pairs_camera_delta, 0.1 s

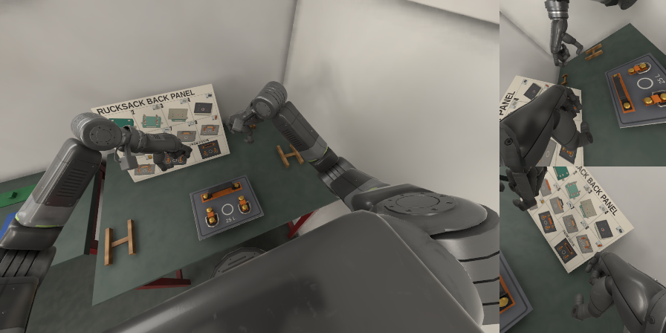R -36 -104 619, 0 58 82, -74 -55 39, 30, tips 16 16 107, 16 78 107, 7 43 74, -10 40 66, -21 39 59. L -234 -9 545, 1 57 82, -77 53 -36, 15, tips 17 -26 106, 17 -68 108, 7 -43 74, -10 -40 66, -21 -39 60. Base. Head -23 55. Camera 1465, 0 -57 -82

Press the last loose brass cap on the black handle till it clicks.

R: position x=+33 y=-45 z=+17 rotation rx=+0.2 ry=+0.1 rz=+0.0 grip=+1 thumb thumb_x=+0 thumb_y=+0 thumb_z=+0 index index_x=+0 index_y=+0 index_z=+0 middle middle_x=+0 middle_y=+0 middle_z=+0 little little_x=+0 little_y=+0 little_z=+0 | L: position x=+0 y=+0 z=+0 grip=-1 thumb thumb_x=+0 thumb_y=+1 thumb_z=+0 index index_x=+0 index_y=+0 index_z=-1 middle middle_x=+0 middle_y=+0 middle_z=+0 ring ring_x=+0 ring_y=+0 ring_z=+0 little little_x=+0 little_y=+0 little_z=+0 | base forward=+0 left=+0 turn_left=+0.0
